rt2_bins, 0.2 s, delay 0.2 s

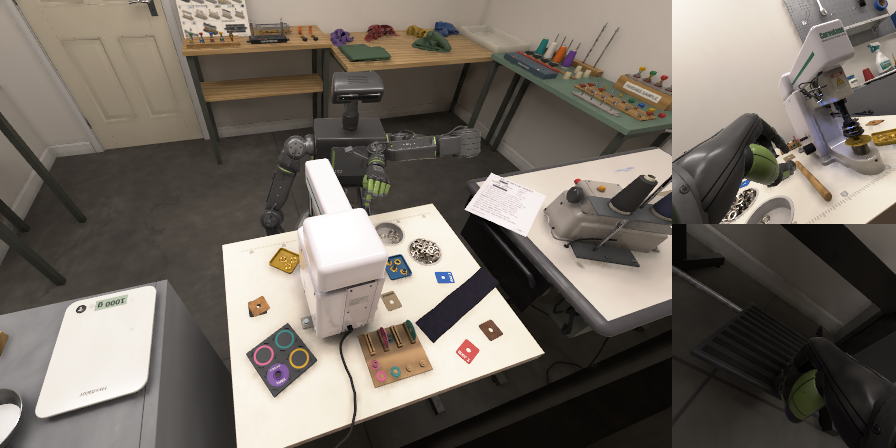R 464 -185 151, 11 11 -99, 98 17 13, 0, tips 21 44 80, 19 39 120, 6 44 74, -10 40 66, -22 39 60. L 442 -3 868, 71 -30 -64, -68 -3 -73, 4, tips 15 -33 125, 16 -61 125, 6 -43 74, -10 -40 66, -22 -39 60. Base. Camera 1117 -191 1515, -67 10 -73, 10 99 4

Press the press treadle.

0 130 128 145 128 128 128 255 128 128 128 128 127 128 128 128 128 128 128 128 128 128 128 128 128 128 128 128 128 244 128 128 128 128 128 128 128 128 128 128 128 128 128 128 128 128 128 128
